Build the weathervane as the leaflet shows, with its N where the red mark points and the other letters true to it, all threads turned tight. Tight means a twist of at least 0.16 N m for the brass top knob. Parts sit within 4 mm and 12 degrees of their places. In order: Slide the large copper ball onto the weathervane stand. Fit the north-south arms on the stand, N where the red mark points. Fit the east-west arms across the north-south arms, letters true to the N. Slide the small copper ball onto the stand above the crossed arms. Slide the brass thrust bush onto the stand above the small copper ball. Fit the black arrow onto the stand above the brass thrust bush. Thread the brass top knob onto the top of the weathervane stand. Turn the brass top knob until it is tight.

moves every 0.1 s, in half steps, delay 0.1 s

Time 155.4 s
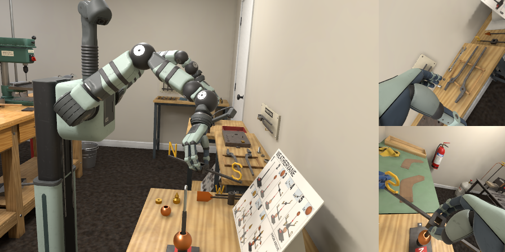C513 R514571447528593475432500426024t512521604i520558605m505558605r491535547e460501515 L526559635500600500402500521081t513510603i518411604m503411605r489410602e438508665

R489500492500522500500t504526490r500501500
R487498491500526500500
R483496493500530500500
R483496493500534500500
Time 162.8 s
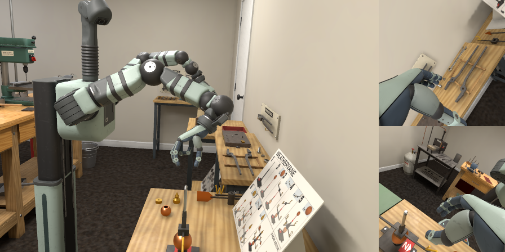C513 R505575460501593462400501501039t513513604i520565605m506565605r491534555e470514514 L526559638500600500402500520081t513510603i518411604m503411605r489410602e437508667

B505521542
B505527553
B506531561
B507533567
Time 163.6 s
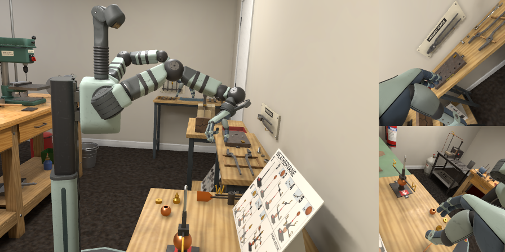C513 R535574537515592465407501464039t513513604i520565605m506565605r491534555e483514573 L490559710500600499401500483081t513510603i518411604m503411605r489410602e397508704

B505525552
R499500494502500499500 B504520541
B503513528
B502506513
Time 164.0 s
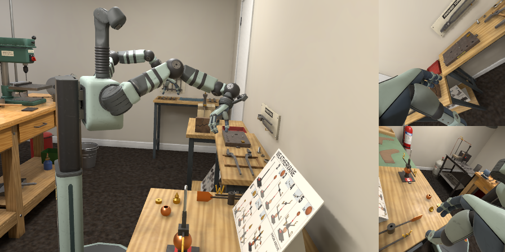C513 R539574567520592467412502452039t513513604i520565605m506565605r491534555e482514595 L471559732500600499405500470081t513510603i518411604m503411605r489410602e380508713

hold
hold
hold
hold
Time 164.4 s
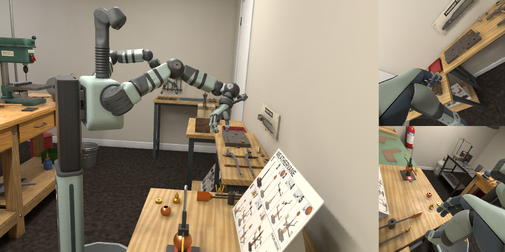C513 R539574566520593468412502452039t513513604i520565605m506565605r491534555e483514595 L471559731500600500405500470081t513510603i518411604m503411605r489410602e379508713

R495498503
hold
hold
hold
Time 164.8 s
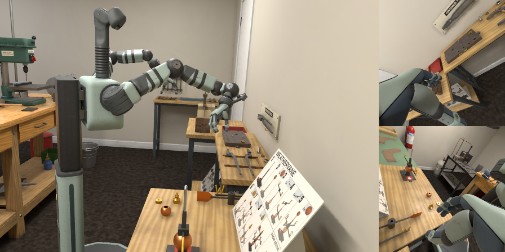C513 R539574567520593468412502452039t513513604i520565605m506565605r491534555e482514596 L470559732500600500405500470081t513510603i518411604m503411605r489410602e379508713

R504512489500492500500
R509526487500484500500
R513538482500476500500
R519546475500472500500
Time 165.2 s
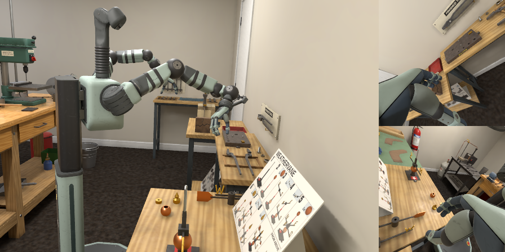C513 R541578565522593469417502445039t513513604i520565605m506565605r491534555e483514595 L470559732500600500405500470081t513510603i518411604m503411605r489410602e379508713

R522552471500468500500
R522556471501464502500
R524556472501464502500
R523556471502464499500
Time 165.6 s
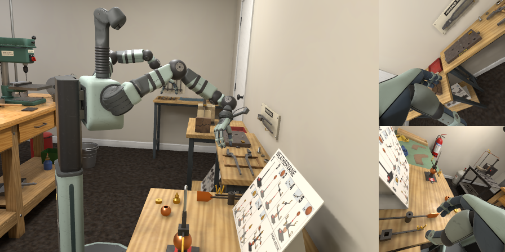C513 R546590560528593476433501425039t513513604i520565605m506565605r491534555e485515592 L471559732500600500405500470081t513510603i518411604m503411605r489410602e379508713

R523556471502464499500
R523556471500466500500
R523558471500464500500
R523556471500464500500
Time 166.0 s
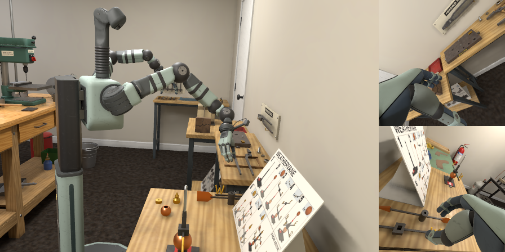C513 R553605553534593485459501409039t513513604i520565605m506565605r491534555e490519588 L470559732500600500405500470081t513510603i518411604m503411605r489410602e379508713

R523556471500466500500
R524556472499466498500
R524554472499466498500
R523552475500470500500
